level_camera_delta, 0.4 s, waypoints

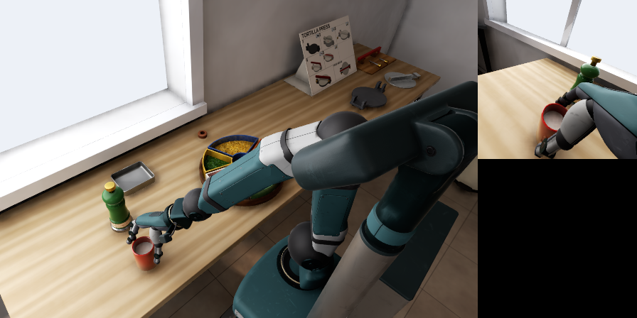R -200 771 438, -24 91 -33, -81 0 58, 84, tips 15 -3 124, 21 95 127, 4 97 125. Camera 1645, 5 69 72, 100 -7 0

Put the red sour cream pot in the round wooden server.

R501500501500500500493t500505500i500504498m500495500
